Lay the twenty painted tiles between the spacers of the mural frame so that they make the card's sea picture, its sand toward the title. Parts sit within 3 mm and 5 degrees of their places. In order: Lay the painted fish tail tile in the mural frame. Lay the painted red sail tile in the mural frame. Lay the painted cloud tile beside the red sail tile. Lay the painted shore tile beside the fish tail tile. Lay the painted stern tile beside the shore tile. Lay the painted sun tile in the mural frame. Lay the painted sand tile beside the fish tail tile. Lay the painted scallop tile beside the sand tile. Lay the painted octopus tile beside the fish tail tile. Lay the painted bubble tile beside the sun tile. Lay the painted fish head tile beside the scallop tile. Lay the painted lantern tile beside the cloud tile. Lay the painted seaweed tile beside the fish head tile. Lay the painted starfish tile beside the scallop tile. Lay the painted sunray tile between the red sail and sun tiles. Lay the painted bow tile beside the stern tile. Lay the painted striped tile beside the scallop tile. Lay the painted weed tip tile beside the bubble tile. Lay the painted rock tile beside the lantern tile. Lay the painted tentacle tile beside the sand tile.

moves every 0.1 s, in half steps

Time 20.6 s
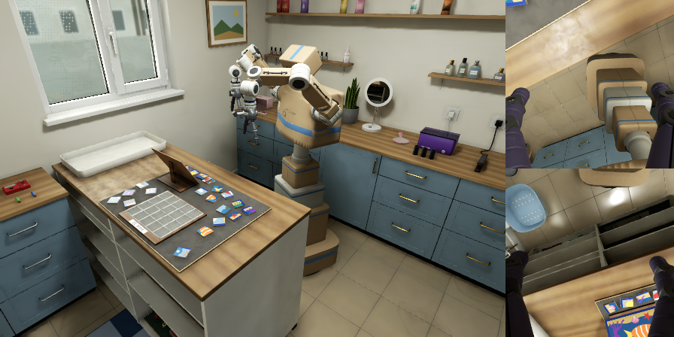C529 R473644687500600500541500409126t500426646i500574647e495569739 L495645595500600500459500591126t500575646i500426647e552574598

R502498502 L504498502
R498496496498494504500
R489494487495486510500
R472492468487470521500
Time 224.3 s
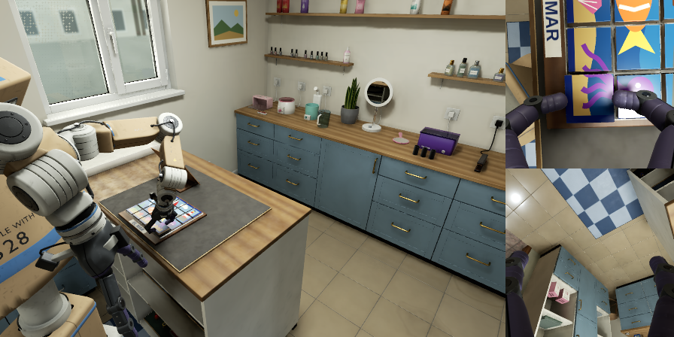C529 R452610335528596506479500598126t500426646i500574647e395550293 L406701489470591527566500575042t500530631i500471631e420604508

L500508500t500488495i500518493
L500514500t500487494i500521491
L500516500t500485493i500523489
L500514498t500488495i500518492
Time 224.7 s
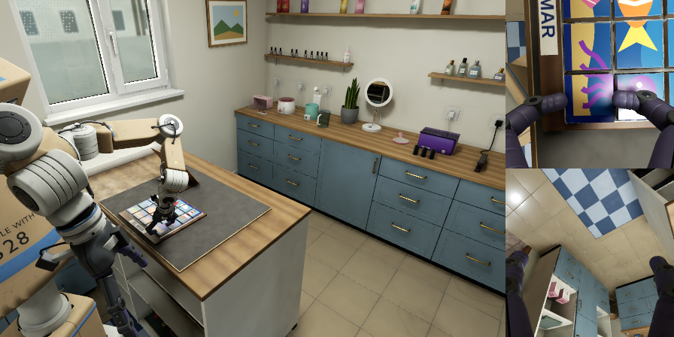C529 R452610335528596506479500598126t500426646i500574647e395550293 L406704489469591527566500575042t500530631i500471631e420605508

L498510498t500490496i500515494
L498506498t500493497i500512496
Lt500497499i500504499
Lt500501500i500499500
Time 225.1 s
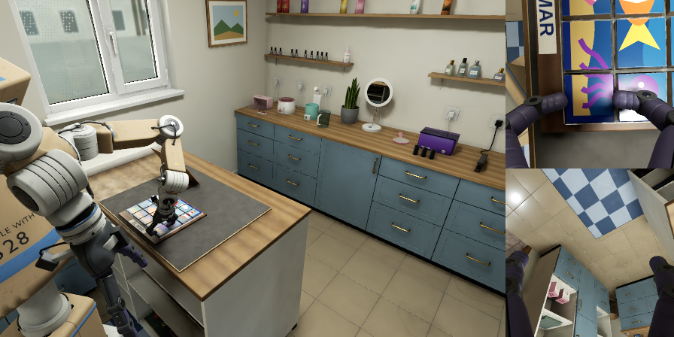C529 R452610335528596506479500598126t500426646i500574647e395550293 L406704489470591527566500575043t500530631i500471631e421606507

Lt500504500i500497500
Li500496501
hold
Lt500502500i500498500
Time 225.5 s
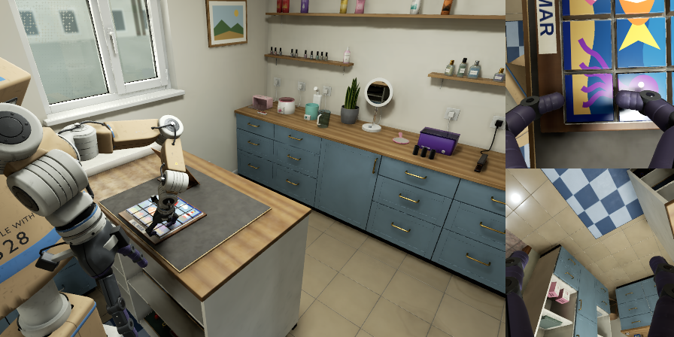C529 R452610335528596506479500598126t500426646i500574647e395550293 L406704489470591527566500575049t500533630i500467632e421605507

L498496498t500502500
L498490498t500504503i500498502
L502480500500502498500t500501502
L510466501498506496500t500501504i500495508
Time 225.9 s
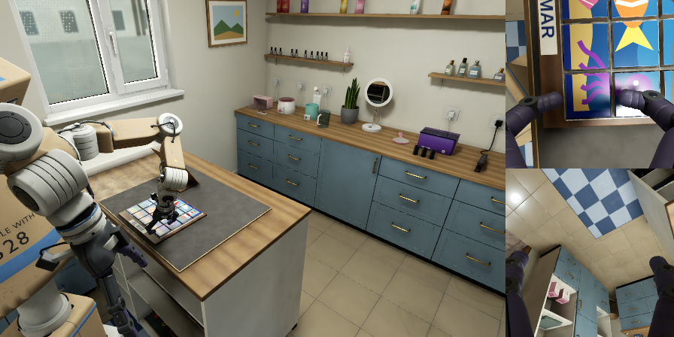C529 R452610335528596506479500598126t500426646i500574647e395550293 L407701489471592527567500574054t500536633i500465634e420604508

L528452502492514493500t500509511i500484513
L548440503485524487500t500517513i500484511
L564440506481532483500i500488506
L577444509477540481500
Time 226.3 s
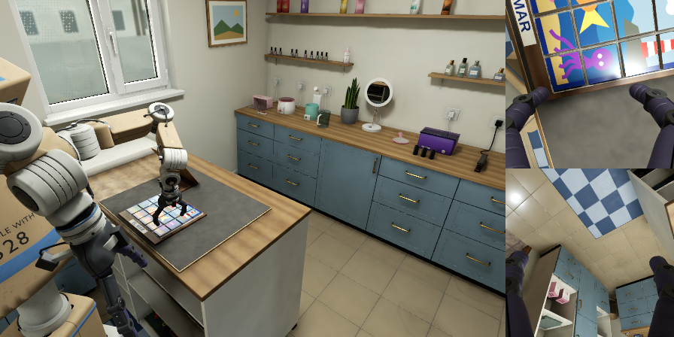C529 R452610335528596506479500598126t500426646i500574647e395550293 L420688490485597519580500560088t500552646i500447646e412597515

L587450509473544482500
L589456508471544482500
L573466507475536486500t500501500
L544480503483522491500
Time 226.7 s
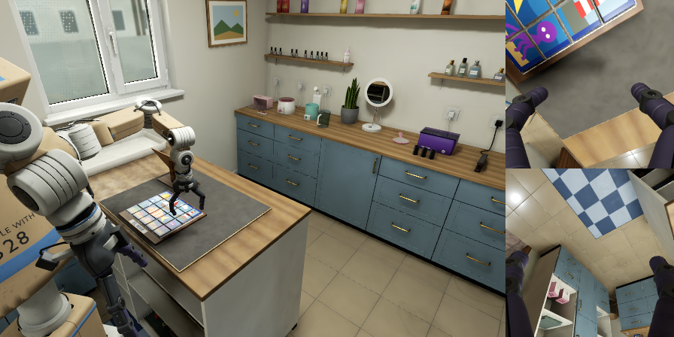C529 R452610335528596506479500598126t500426646i500574647e395551293 L437680492499600502594500535090t500553646i500447647e401594522

L520492501492512497500
hold
hold
hold
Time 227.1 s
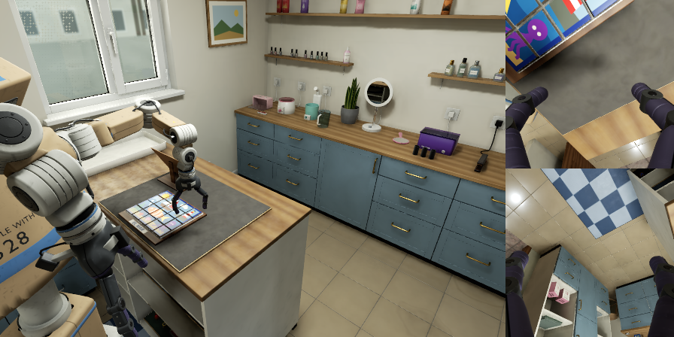C529 R452610335528596506479500598126t500426646i500574647e395551293 L439679492500600499595500532090t500553646i500447647e399594523

hold
hold
hold
hold
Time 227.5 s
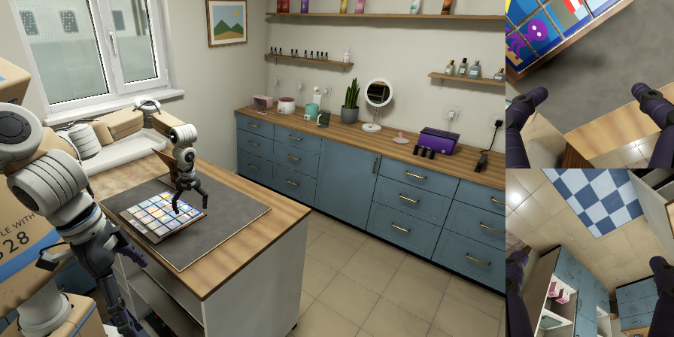C529 R452610335528596506479500598126t500426646i500574647e395551293 L438679492500600500595500532090t500553646i500447647e399594523

hold
hold
hold
hold
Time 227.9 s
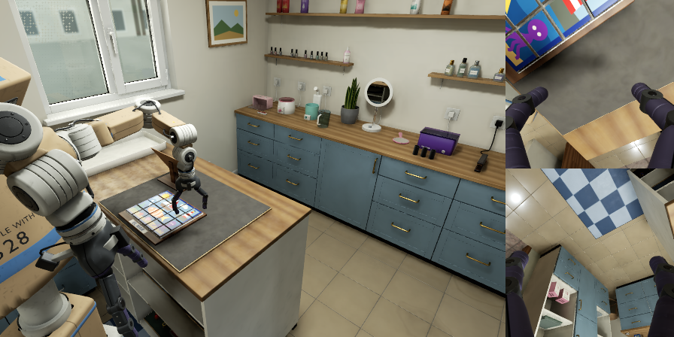C529 R452610335528596506479500598126t500426646i500574647e395551293 L438679492500600500595500532090t500553646i500447647e399594523

done
